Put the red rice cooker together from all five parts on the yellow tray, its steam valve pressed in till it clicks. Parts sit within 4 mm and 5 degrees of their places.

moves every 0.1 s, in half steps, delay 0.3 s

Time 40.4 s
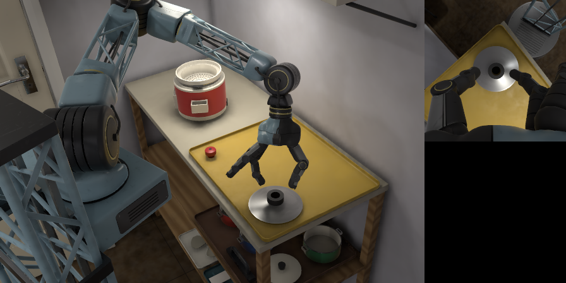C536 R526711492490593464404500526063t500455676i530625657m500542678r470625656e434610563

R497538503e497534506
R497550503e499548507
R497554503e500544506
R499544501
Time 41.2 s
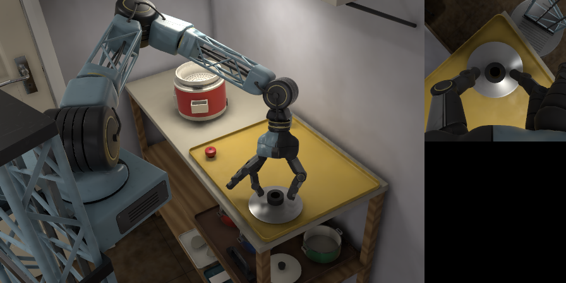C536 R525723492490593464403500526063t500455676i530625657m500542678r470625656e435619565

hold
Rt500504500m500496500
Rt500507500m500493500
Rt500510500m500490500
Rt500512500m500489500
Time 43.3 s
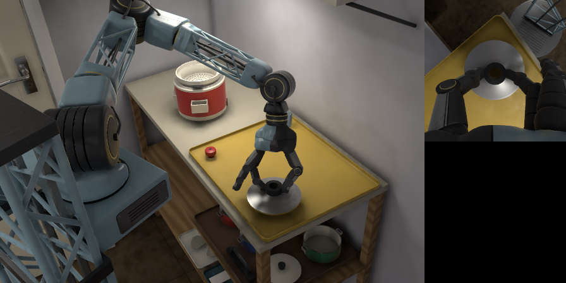C536 R524716496492593464402500522040t500467675i530600675m500530677r470601674e431616565

R455434583499474501500e403460483
R455436583499474501500i500496501e408466479
R455440586500474500500
R454444587500474500500
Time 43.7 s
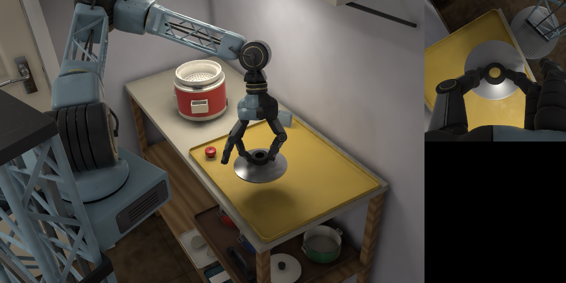C536 R515700512499593463400501504040t500467675i530597675m500530677r470596676e410605563

R452446589499474501500e418498478
R450454592499472501500e415526480
R448460593500472500500e424518477
R447466595500472500500e435496474
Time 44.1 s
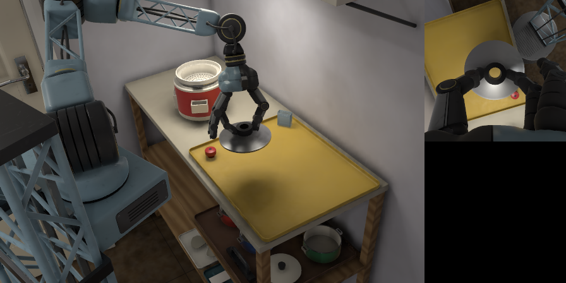C536 R505687530506593463401500484040t500467675i530594676m500530677r470594677e390598558

R450470595501472501500e445490475
R447476598501472501500
R447480598500472500500
R447484598500470500500
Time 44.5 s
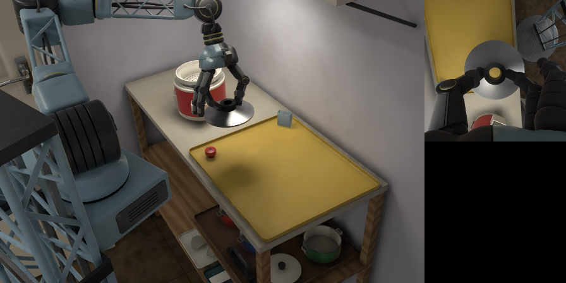C536 R494679550514592464407500464040t500467675i530594676m500530677r470594677e374600553

R447488598501470501500
R446492599501472501500e472504486
R446494599501472501500
R446498599500472500500
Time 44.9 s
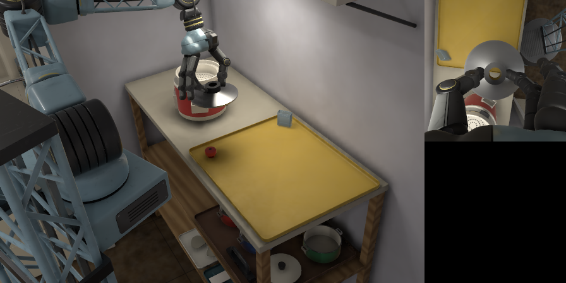C536 R483675572521592468417500445040t500467675i530594676m500530677r470594677e364599548

R446500599500472500500
R446502599501472501500e491510498
R447504601501472501500e494514500
R452506589503476500500e499510501
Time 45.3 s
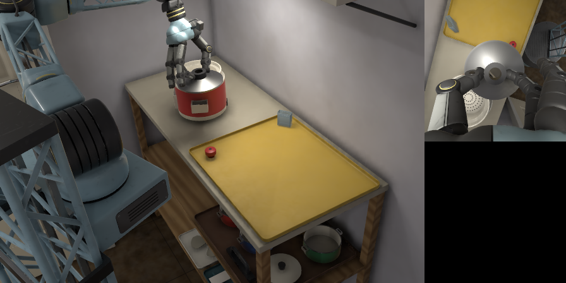C536 R471674593527592473430500429040t500467675i530594676m500530677r470594677e359599545

R461506573503480500500e502510504
R474504550501486501500
R490502523501492501500
R499500504
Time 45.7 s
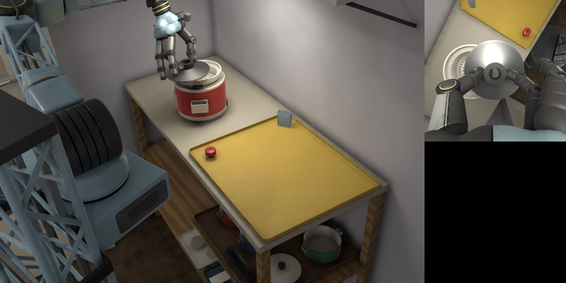C536 R461675613532592478444500417040t500467675i530594676m500530677r470594677e358602545

hold
hold
hold
hold
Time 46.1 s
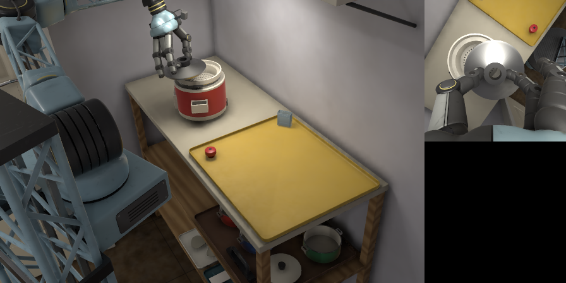C536 R458675618533592481449500414040t500467675i530594676m500530677r470594677e359603546

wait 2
R515502511498500496500
R528508523495500493500
R539512532492500490500
R543512533491500489500
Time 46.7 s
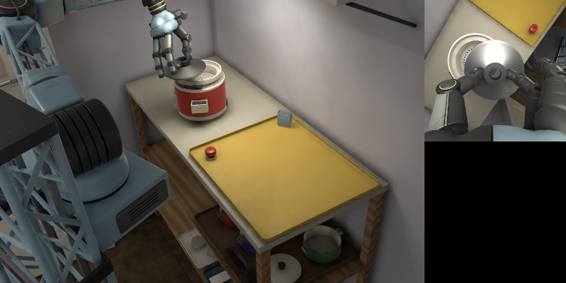C536 R458675618533593481449500414040t500467675i530594676m500530677r470594677e359603546

R540510530494500489500
R533510527495500490500
R514514518
R498516509
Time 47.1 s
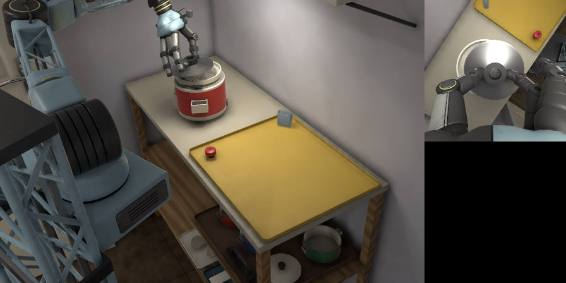C536 R466677624538589476449499414040t500467675i530594676m500530677r470594677e366609551

R490516505e496518502
R490512505501500501500
R499512501505500507500
R505510497509500514500
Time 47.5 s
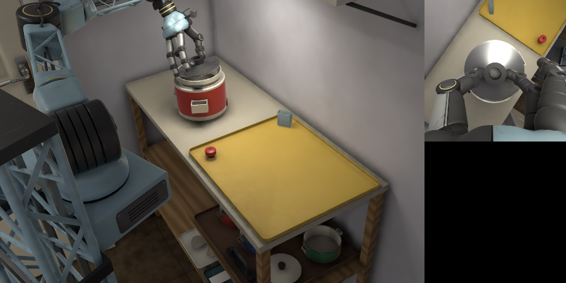C536 R469680628542587474448499414040t500467675i530594676m500530677r470594677e371614554

R510510492511500518500
R510510492508498515500
R505506497506500508500
R501502499503500503500
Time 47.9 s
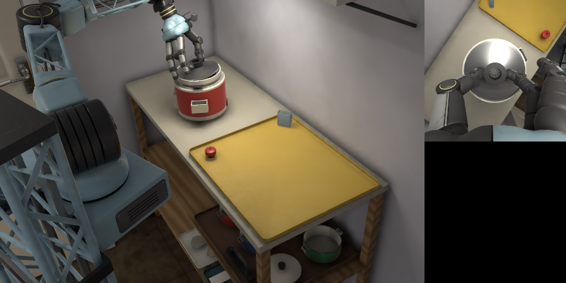C536 R469683629538590477448500414040t500467675i530594676m500530677r470594677e371613554

hold
hold
R501500499500500500500t500526491m500462485
R501498499t500509498m500486497
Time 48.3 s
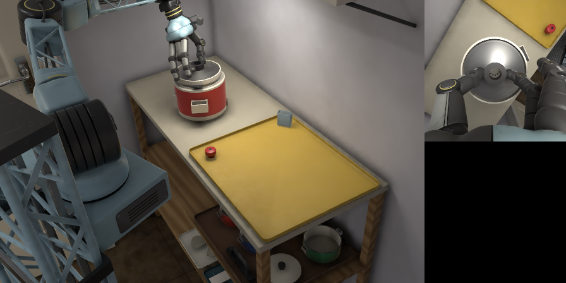C536 R470685628531593481449500414040t500467675i530594676m500530677r470594677e373610554

R500496500t500499500m500500501
R500494500m500500499
R500492500t500499500m500500499
R501488499m500500499
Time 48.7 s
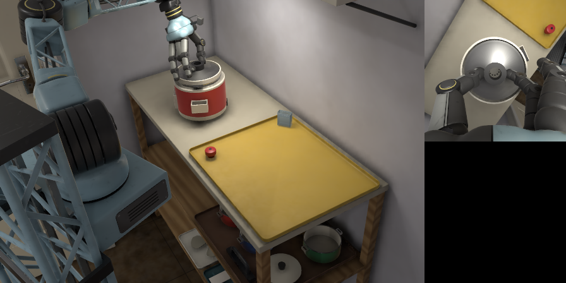C536 R470685628531593480449499414042t500466675i530594676m500531678r470594677e373609554

R501470499t500497500i500504498m500502500r500504498
R500452500t500493500i500512494m500507500r500513493
R500444500t500490500i500516491m500510500r500519490
R500448500t500493500i500520488m500508500r500519488e503482497
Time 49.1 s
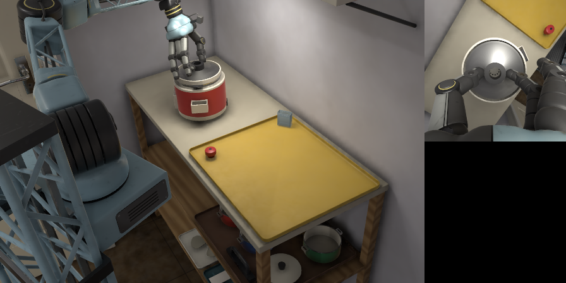C536 R470683628531593481449499414046t500464676i530594676m500533677r470595677e373609554

R500466500r500514490e501492499
Ri500510493r500510492e501494499
Ri500508494r500511491
hold
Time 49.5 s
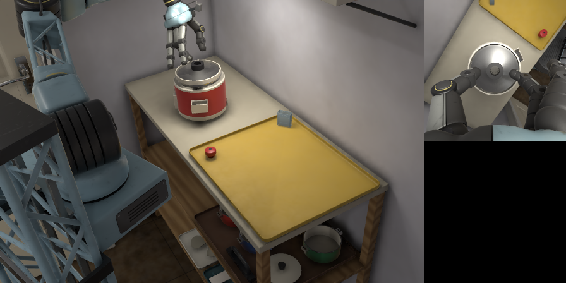C536 R470672628531593481449500414062t500456676i530613666m500542677r470614666e373603553

Ri500505496
hold
hold
R504496474t500503500m500497500
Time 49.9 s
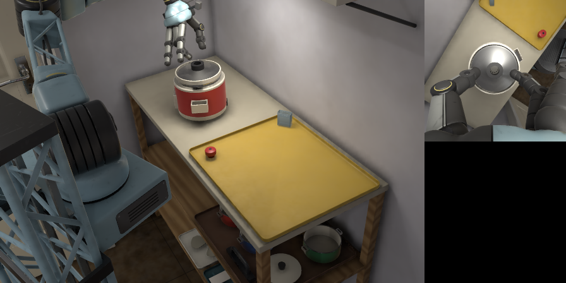C536 R470672628531593481449499414064t500456676i530623659m500543677r470624658e374602553

R507494447m500495500
R507496420501500501500t500514498i500495504m500479496r500497503e456478474
R510502405502500504500t500502500i500501500m500499500r500499500e450478469
R510514399t500508499i500499501m500490499r500499501e454478470
R512522400500502503500t500496501i500503498m500508502r500502498e459482471
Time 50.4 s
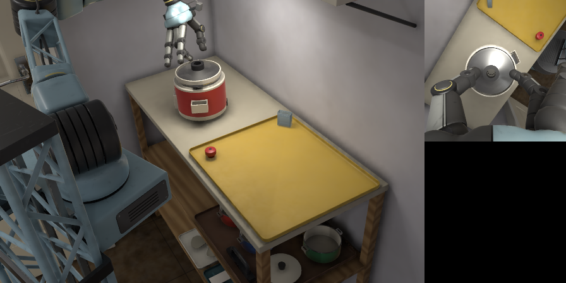C536 R470671623531593481449499414060t500457676i530624657m500541678r470625657e371601551

R512532403500502503500
R512540406500500503500
R509550409500500503500r500502498
R508556413
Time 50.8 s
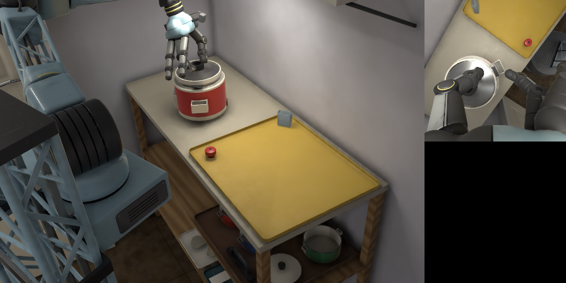C536 R472674602529594483449500414044t500464675i530624658m500531677r470625657e361596545

R508560419501500501500r500504496e485506492
R509564422501500501500e490508496
R510568423500500503500e497512503
R509570427500500503500
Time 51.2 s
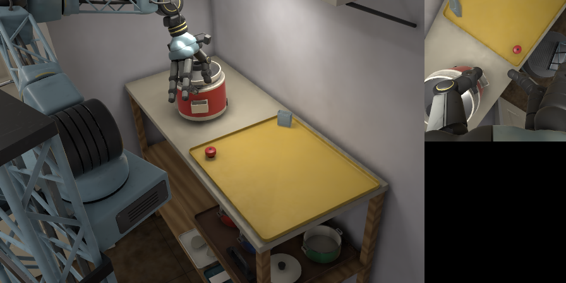C536 R474684583527595483449500414054t500460676i530625657m500538678r470622659e356593541

R509574430500502503500
R506574433500502503500e511512512
R507564444501500501500e511516512
R505548459501500501500e509514511
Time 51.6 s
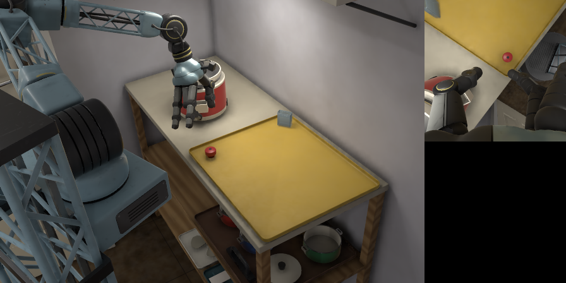C536 R476699567525596485449500414055t500460676i530625657m500538678r470622659e356595541

R503526476
hold
R499500499
hold
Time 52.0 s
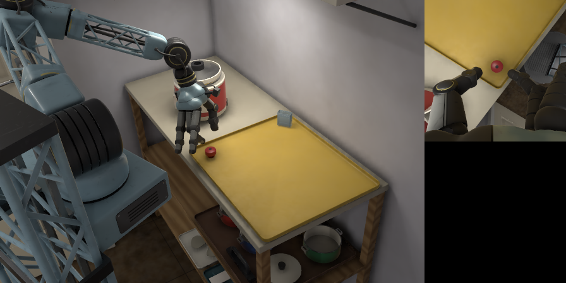C536 R477713555524596486449500414055t500460676i530625657m500538678r470622659e358598544

R500500500
hold
hold
R501518499
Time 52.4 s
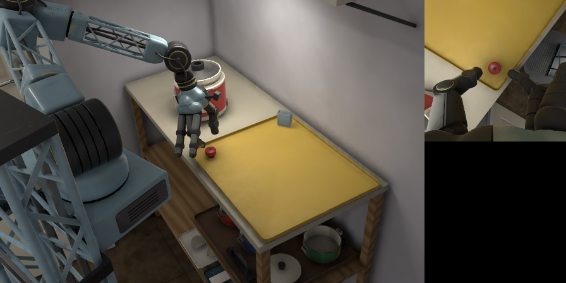C536 R477714554524596485449500414055t500460676i530625657m500538678r470622659e358598544

R503538500501498501500
R503550500e509528514
R503546500
R500540500
R500530500
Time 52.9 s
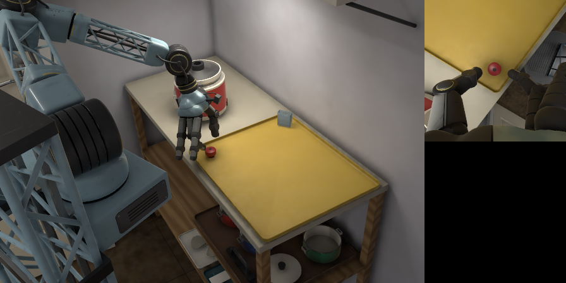C536 R478718554523596486449500414055t500460676i530625657m500538678r470622659e360600546

R500516500
hold
hold
hold
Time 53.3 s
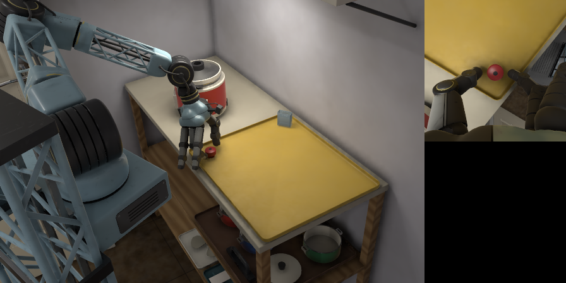C536 R478727554523596486449500414055t500460676i530625657m500538678r470622659e361605548

Rt500503500m500497500r500503497
Rt500507500m500494500
Rt500510500m500490500
Rt500512500m500489500r500503497
Rt500504500m500497500
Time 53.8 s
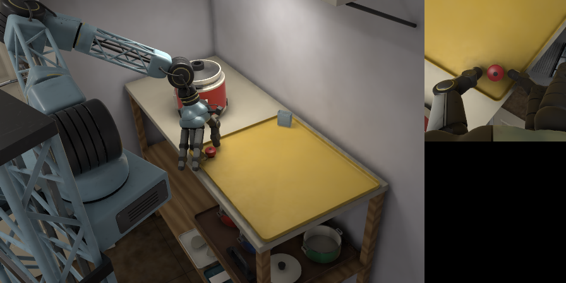C536 R478727554523596486449500414053t500461676i530625657m500537678r470622660e361605548

Rt500509498i500498502m500488497r500502498
Rt500520493i500495504m500470488r500499500
Rt500531487i500492507m500455477r500496503
Rt500532485i500492506m500454475r500494505
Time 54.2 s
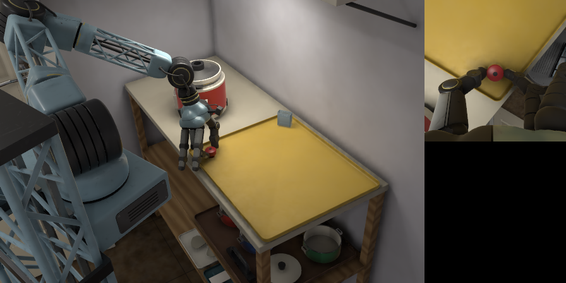C536 R478727554523596486449500414035t500470676i530625657m500528678r470621661e361605548

Rt500533485i500492506m500453474r500495504
Rt500532486i500492506m500453475r500496502
Ri500492505r500497502
Ri500492505r500498501
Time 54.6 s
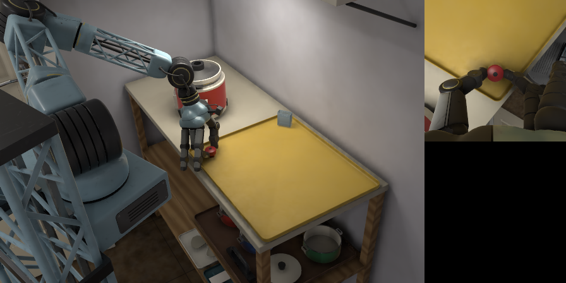C536 R478727554523596486449500414029t500473675i530616664m500525677r470613667e361605548

R500488500i500492505r500494504
R500468503i500492505r500495503
R499442513500498500500e486470485
R497422527500494500500e483462480
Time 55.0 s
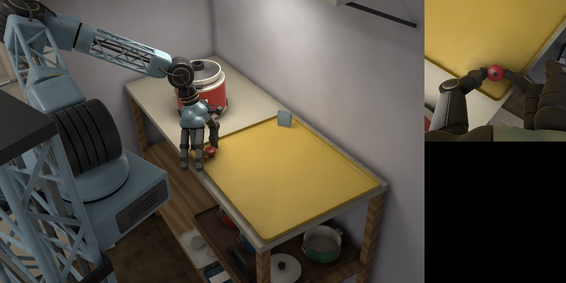C536 R478727554523596486449500414029t500473675i530607670m500525677r470609669e361605548

R495410541499490499500r500497501e483458477
R494410551499486499500e486456477
R493412556500486500500m500453474r500497502e487462478
R493414561500486500500r500495502e490466481
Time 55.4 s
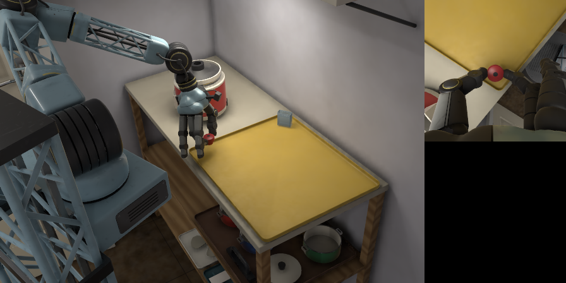C536 R477713558524596487452500412029t500473675i530600675m500525677r470604672e359599545

R494418564500484500500e498468485
R494420567500484500500r500498501e501470487
R493428571500484500500r500497501
R490436580500482500500
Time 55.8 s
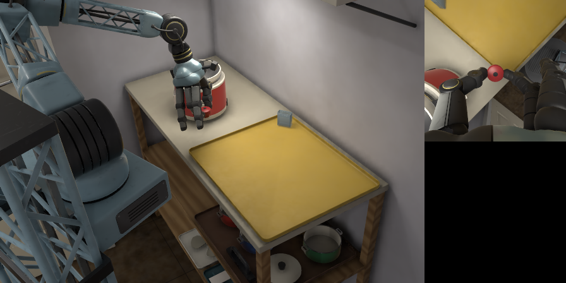C536 R476695570525596489462500408029t500473675i530600675m500525677r470599675e356590540

R491446588500482500500
R491458594500482500500
R490470598500482500500e521506516
R488480600500482500500e522514520
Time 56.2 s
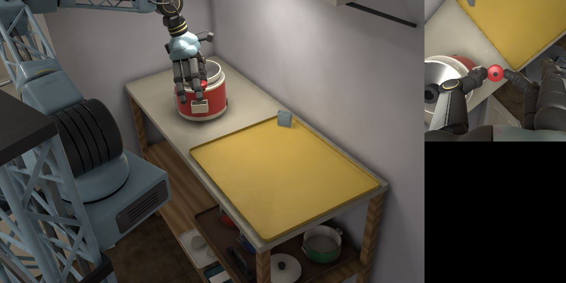C536 R474680587526596492474500403029t500473675i530600675m500525677r470595676e357585538

R490488601501482501500e527518524
R489498603501482501500
R489504593503484500500
R491508576503486500500
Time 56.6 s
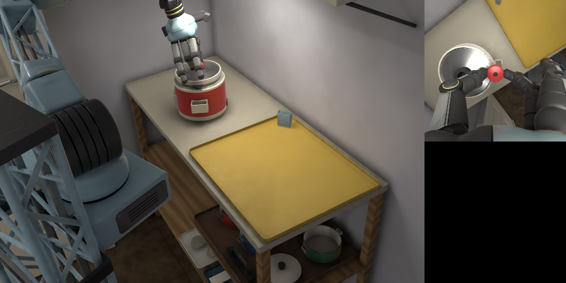C536 R472674608527596495486499401029t500473675i530600675m500525677r470594676e362586541

R496508550
R498504523503496500500
R500502506
hold
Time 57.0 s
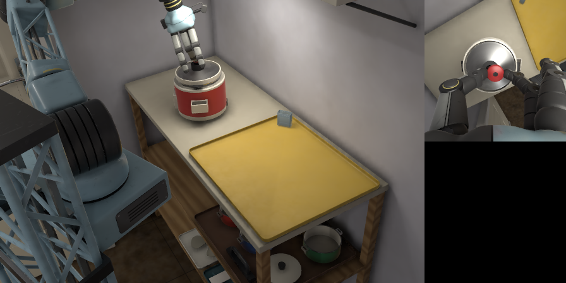C536 R470674626528596498497499400029t500473675i530600675m500525677r470594676e368590547

hold
hold
hold
hold
